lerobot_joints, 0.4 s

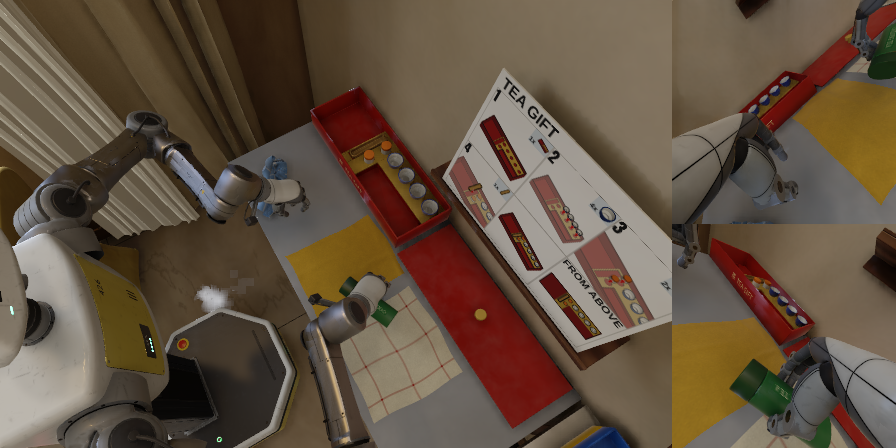R joints 50 54 -74 122 29 -61 65, 582 -127 89, 0 1 -100, 91 42 0, 46, tips 12 13 134, 25 75 136, 6 75 135, -12 75 132. L joints 32 53 -56 134 21 -82 68, 528 178 105, 0 0 -100, -99 17 0, 19, tips 15 -26 134, 16 -75 136, 7 -47 80, -10 -43 71. Torso joints 759. Base. Camera 448 -347 1169, 14 37 -92, 88 -48 -6
{"right_j1.pos": 50.3, "right_j2.pos": 54.5, "right_j3.pos": -74.1, "right_j4.pos": 122.4, "right_j5.pos": 28.6, "right_j6.pos": -61.0, "right_j7.pos": 64.7, "right_grip.pos": 44, "right_thumb_x.pos": 12.5, "right_thumb_y.pos": 13.3, "right_thumb_z.pos": 134.0, "right_index_x.pos": 25.0, "right_index_y.pos": 75.4, "right_index_z.pos": 135.7, "right_middle_x.pos": 6.1, "right_middle_y.pos": 75.5, "right_middle_z.pos": 135.4, "right_ring_x.pos": -11.5, "right_ring_y.pos": 74.5, "right_ring_z.pos": 131.6, "left_j1.pos": 31.8, "left_j2.pos": 53.0, "left_j3.pos": -56.2, "left_j4.pos": 134.2, "left_j5.pos": 20.8, "left_j6.pos": -81.9, "left_j7.pos": 67.6, "left_grip.pos": 19, "left_thumb_x.pos": 14.5, "left_thumb_y.pos": -25.7, "left_thumb_z.pos": 133.8, "left_index_x.pos": 16.5, "left_index_y.pos": -75.3, "left_index_z.pos": 135.6, "left_middle_x.pos": 7.2, "left_middle_y.pos": -47.0, "left_middle_z.pos": 79.5, "left_ring_x.pos": -10.5, "left_ring_y.pos": -43.4, "left_ring_z.pos": 71.2, "t1.pos": 759.4, "forward.pos": 0.0, "left.pos": 0.0, "turn_left.pos": 0.0}

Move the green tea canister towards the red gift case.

{"right_j1.pos": 52.5, "right_j2.pos": 38.2, "right_j3.pos": -74.9, "right_j4.pos": 117.3, "right_j5.pos": 22.3, "right_j6.pos": -80.5, "right_j7.pos": 80.9, "right_grip.pos": 30, "right_thumb_x.pos": 12.5, "right_thumb_y.pos": 37.2, "right_thumb_z.pos": 130.0, "right_index_x.pos": 23.8, "right_index_y.pos": 62.7, "right_index_z.pos": 132.7, "right_middle_x.pos": 6.6, "right_middle_y.pos": 68.8, "right_middle_z.pos": 133.3, "right_ring_x.pos": -11.4, "right_ring_y.pos": 70.8, "right_ring_z.pos": 130.7, "left_j1.pos": 31.1, "left_j2.pos": 53.7, "left_j3.pos": -56.0, "left_j4.pos": 134.6, "left_j5.pos": 20.6, "left_j6.pos": -81.5, "left_j7.pos": 67.6, "left_grip.pos": 19, "left_thumb_x.pos": 13.9, "left_thumb_y.pos": -25.9, "left_thumb_z.pos": 133.7, "left_index_x.pos": 16.4, "left_index_y.pos": -75.0, "left_index_z.pos": 135.6, "left_middle_x.pos": 7.1, "left_middle_y.pos": -47.1, "left_middle_z.pos": 79.3, "left_ring_x.pos": -10.5, "left_ring_y.pos": -43.4, "left_ring_z.pos": 71.2, "t1.pos": 759.4, "forward.pos": -0.1, "left.pos": -0.1, "turn_left.pos": 0.0}
